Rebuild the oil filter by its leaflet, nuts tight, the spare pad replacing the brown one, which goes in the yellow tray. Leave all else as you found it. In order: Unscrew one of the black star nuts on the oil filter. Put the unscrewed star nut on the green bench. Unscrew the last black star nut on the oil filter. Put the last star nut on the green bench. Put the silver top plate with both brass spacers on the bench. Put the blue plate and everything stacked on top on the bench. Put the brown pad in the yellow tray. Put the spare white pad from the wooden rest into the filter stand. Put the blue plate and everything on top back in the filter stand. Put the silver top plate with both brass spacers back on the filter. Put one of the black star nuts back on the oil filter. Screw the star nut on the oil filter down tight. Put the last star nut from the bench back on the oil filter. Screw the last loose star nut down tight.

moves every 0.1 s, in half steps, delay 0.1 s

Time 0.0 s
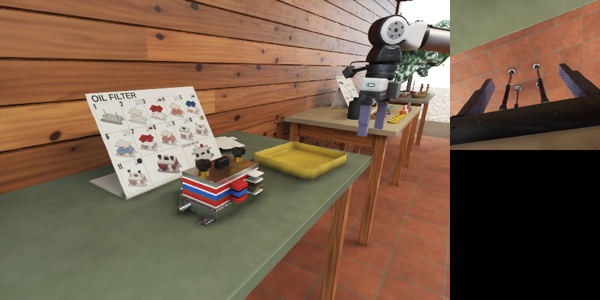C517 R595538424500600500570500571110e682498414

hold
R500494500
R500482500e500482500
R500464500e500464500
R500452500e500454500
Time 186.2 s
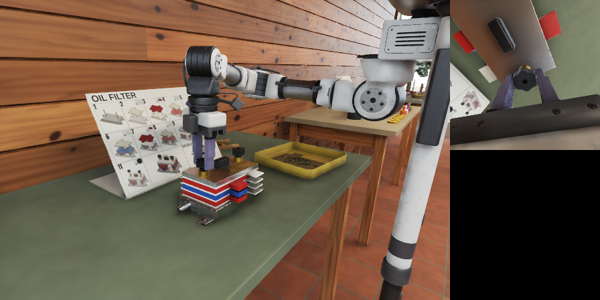C517 R490557409500600500560500420037e529514488

hold
hold
R500500500500550500500e500494500
R500500500500598500500
R500500500498616499500e502484501
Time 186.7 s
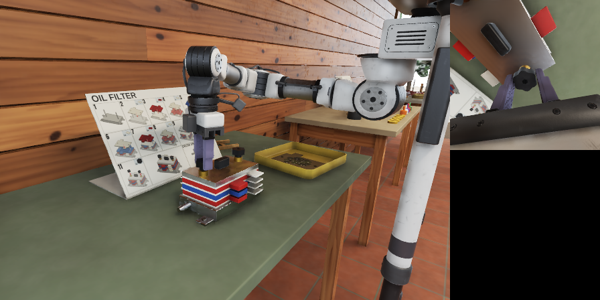C517 R490557409500600500539500408037e529514488

R500500500498616499500
R500500500498616499500
R500500500498616499500e502488501
R500500500498618499500
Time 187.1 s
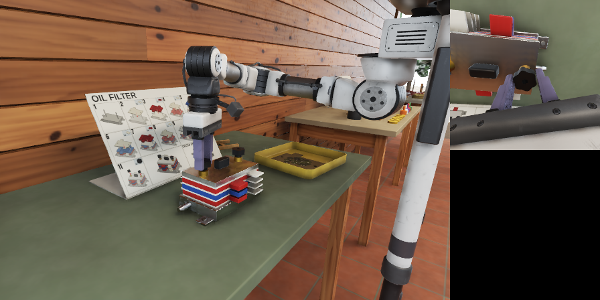C517 R490557409500600501455500411037e529512488

R500500500498618499500e503488503
R500500500498616501500
R500500500498616501500e505484504
R500500500498618501500
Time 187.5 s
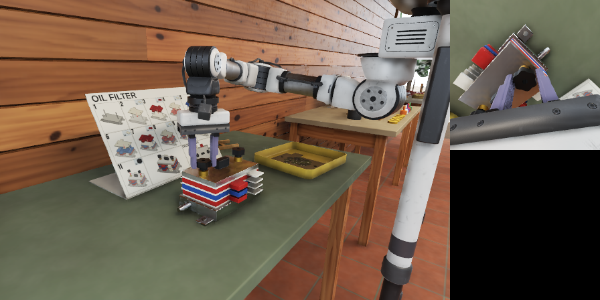C517 R490557409500600501403501477037e529509488

R500500500498618501500e504484501
R500500500499616502500
R500500500499616502500e504482501
R500500500499616502500
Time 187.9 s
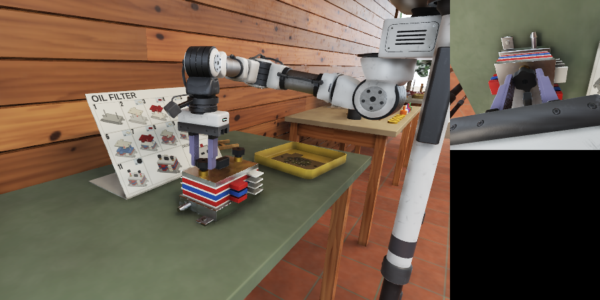C517 R490557409500600500420500560037e530505488

R500500500499618502500e504478499
R500500500500618500500
R500500500500616500500e504478499
R500500500500616500500
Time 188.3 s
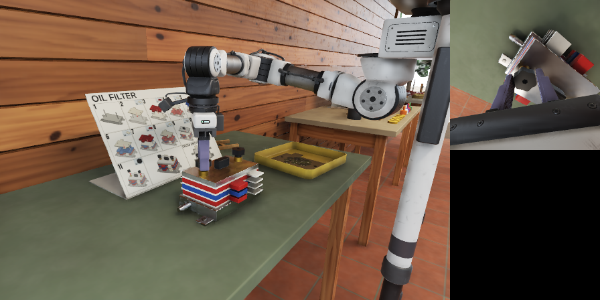C517 R490557409500600500495500600037e531501488

R500500500500618500500e507470498
R500500500500618500500
R500500500500616500500
R500500500500616500500e505472495
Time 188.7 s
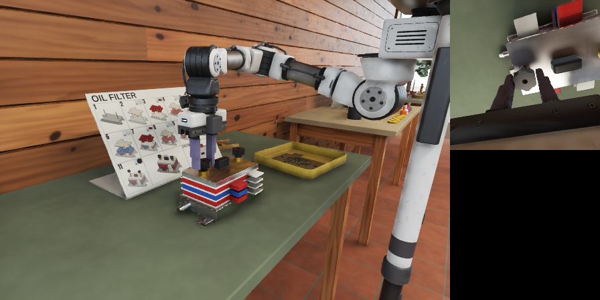C517 R490557409500600500574500568037e532496488

R500500500500610500510
R500500500500568500506
R500500500500524500500
hold
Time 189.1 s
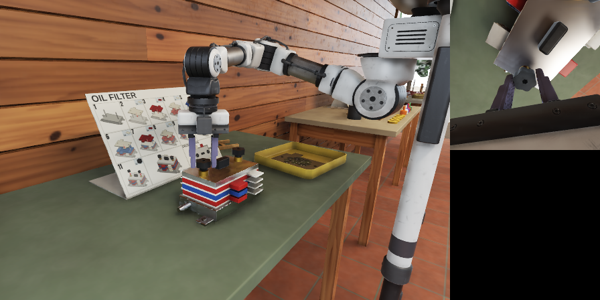C517 R490558409500600500599500512041e533491487

R500500500500492500500
R500500500500452500500e499508502
R500500500500408500500
R500498500500386500500e495526505
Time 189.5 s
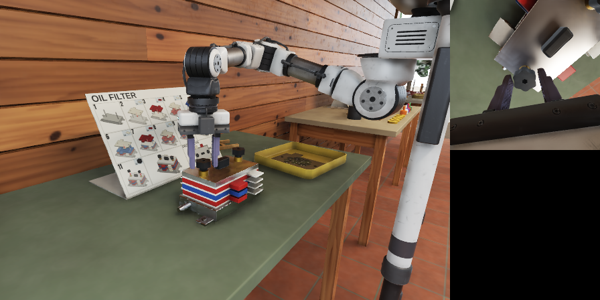C517 R490558409500600500594500535043e533492487

R498500499500384500500
R500500500500384500500e495522503
R500500500500382500500
R500500500502382501500e495522503
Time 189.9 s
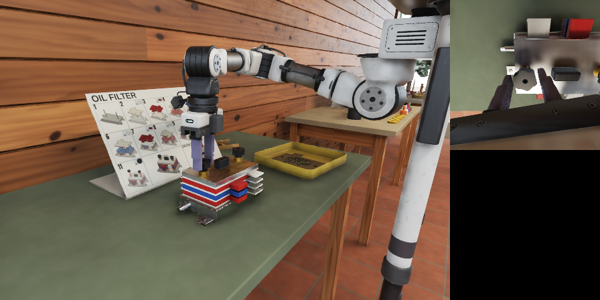C517 R490557409500600500534500594043e532498488

R500502500502384501500
R500500500500384500500e498516501
R500500500500382500500
R500500500500382500500e498518501
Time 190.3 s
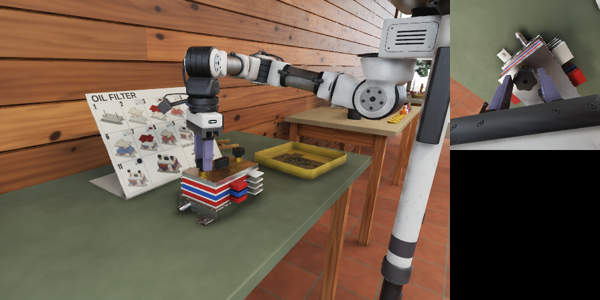C517 R490557409500600500449500586043e531502488

R501500498500384500500
R500500500502384501500e496516499
R500500500502382501500
R500500500500382500500e498512499
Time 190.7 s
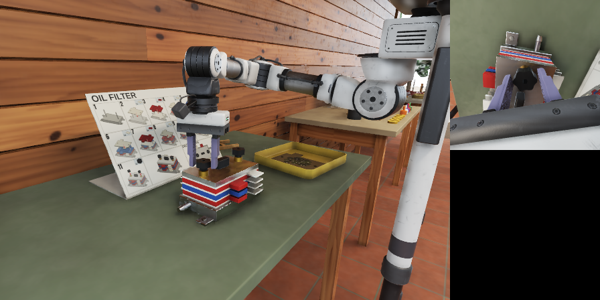C517 R490557409500600500401500516043e530507488

R500500500500384500500
R500500500500384500500e498514499
R500502500500382500500
R500500500500382500500e498512499
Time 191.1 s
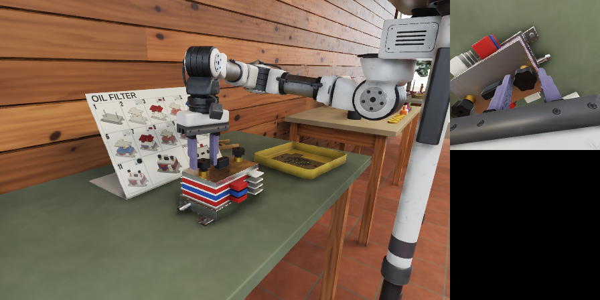C517 R490557409500600500424500434043e529510488

R500500500500384500500
R500500500499384502500e500506500
R500500500499384502500
R499500502502382501500e499506498
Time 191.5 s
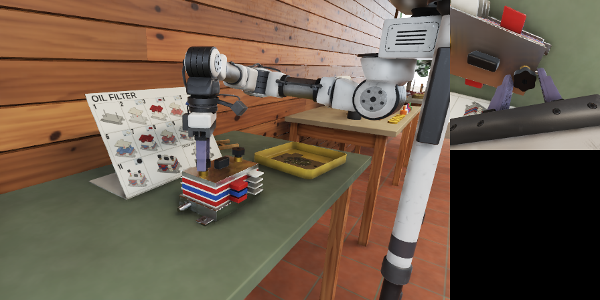C517 R490558409500600500502500400043e529512488

R500500500502390501482
R500500500500432500500
R500500500500476500500
R500500500
